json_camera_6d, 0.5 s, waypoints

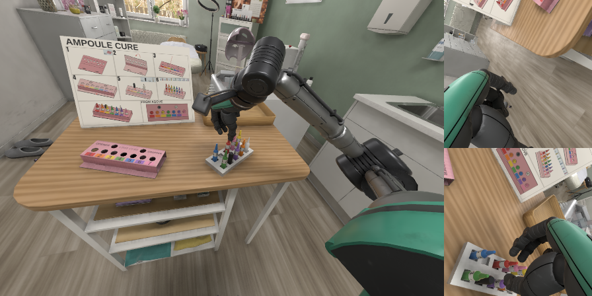R 12 -42 428, 11 66 74, -56 -58 60, 24, tips 15 27 125, 23 66 125, 6 66 125, -10 40 66, -21 39 60. L -540 104 161, -45 66 60, -10 63 -77, 61, tips 15 5 124, 15 -99 126, 6 -44 74, -10 -40 66, -21 -39 60. Base. Head -30 28. Camera 1198, 12 -75 -65
{"right": {"position": [0.012, -0.042, 0.428], "rotation": [-0.823, 0.477, -0.307, -0.557, -0.577, 0.597], "gripper": 0.024, "thumb": [0.015, 0.027, 0.125], "index": [0.023, 0.066, 0.125], "middle": [0.006, 0.066, 0.125], "ring": [-0.010, 0.040, 0.066], "little": [-0.021, 0.039, 0.060]}, "left": {"position": [-0.540, 0.104, 0.161], "rotation": [0.889, 0.402, 0.221, -0.096, 0.634, -0.767], "gripper": 0.061, "thumb": [0.015, 0.005, 0.124], "index": [0.015, -0.099, 0.126], "middle": [0.006, -0.044, 0.074], "ring": [-0.010, -0.040, 0.066], "little": [-0.021, -0.039, 0.060]}, "base": [0.000, 0.000, 0.000], "head": [-0.520, 0.490]}

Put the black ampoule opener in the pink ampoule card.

{"right": {"position": [0.034, -0.034, 0.439], "rotation": [-0.871, 0.390, -0.300, -0.485, -0.575, 0.659], "gripper": 0.024, "thumb": [0.015, 0.027, 0.125], "index": [0.023, 0.066, 0.125], "middle": [0.006, 0.066, 0.125], "ring": [-0.010, 0.040, 0.067], "little": [-0.021, 0.039, 0.060]}, "left": {"position": [-0.539, 0.104, 0.161], "rotation": [0.888, 0.402, 0.221, -0.096, 0.634, -0.768], "gripper": 0.061, "thumb": [0.015, 0.006, 0.124], "index": [0.015, -0.099, 0.125], "middle": [0.006, -0.044, 0.074], "ring": [-0.010, -0.040, 0.066], "little": [-0.021, -0.039, 0.060]}, "base": [0.000, 0.000, 0.000], "head": [-0.519, 0.490]}
